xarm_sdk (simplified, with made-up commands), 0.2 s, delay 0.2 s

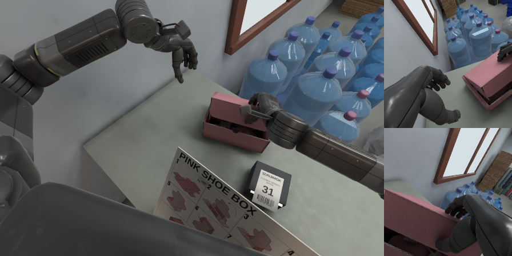R 505 -56 170, 30 30 -91, 95 -5 30, 59, tips 15 9 125, 21 80 125, 4 84 125, -12 84 121, -27 80 109. L 497 173 292, -4 -21 -98, -98 22 0, 58, tips 15 -10 125, 21 -83 125, 4 -83 125, -13 -84 122, -27 -85 109. Base. Head 17 56. Camera 60 22 668, 53 16 -83, 29 -96 0
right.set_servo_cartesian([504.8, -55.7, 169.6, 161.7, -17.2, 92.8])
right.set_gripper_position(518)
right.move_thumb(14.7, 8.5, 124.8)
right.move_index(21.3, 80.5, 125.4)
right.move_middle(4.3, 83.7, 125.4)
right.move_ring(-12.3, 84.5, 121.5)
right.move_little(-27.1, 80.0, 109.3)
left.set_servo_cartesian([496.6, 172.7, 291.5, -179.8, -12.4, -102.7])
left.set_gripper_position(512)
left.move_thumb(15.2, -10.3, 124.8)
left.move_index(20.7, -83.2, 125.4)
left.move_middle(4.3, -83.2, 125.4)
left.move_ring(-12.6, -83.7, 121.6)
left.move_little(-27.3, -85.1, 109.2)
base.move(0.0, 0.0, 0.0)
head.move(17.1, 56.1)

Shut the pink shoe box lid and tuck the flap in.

right.set_servo_cartesian([500.7, -56.0, 156.9, 157.3, -16.6, 94.0])
right.set_gripper_position(385)
right.move_thumb(15.3, 16.6, 124.7)
right.move_index(21.2, 79.0, 125.3)
right.move_middle(4.1, 81.7, 125.4)
right.move_ring(-12.4, 83.4, 121.7)
right.move_little(-27.2, 79.8, 109.3)
left.set_servo_cartesian([496.6, 172.0, 291.3, -179.8, -12.3, -102.7])
left.set_gripper_position(511)
left.move_thumb(15.2, -10.1, 124.5)
left.move_index(20.8, -83.6, 125.4)
left.move_middle(4.4, -83.2, 125.3)
left.move_ring(-12.6, -84.1, 121.6)
left.move_little(-27.8, -85.2, 109.2)
base.move(0.1, 0.0, 0.0)
